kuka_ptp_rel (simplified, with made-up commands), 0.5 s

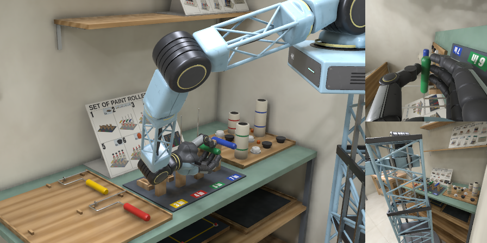R joints -26 100 -33 91 -10 68 -30, 396 -237 139, -70 -71 -7, 4 6 -100, 18, tips 0 -22 175, 30 17 177, 0 19 178, -30 19 177. Torso joints 887. Base. Camera 507 1262 750, 0 -95 -32, -100 0 1

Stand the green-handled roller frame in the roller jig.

PTP_REL {A1 0.53, A2 1.13, A3 -0.03, A4 -1.77, A5 0.17, A6 0.54, A7 -0.01}
GRIP(2.7)
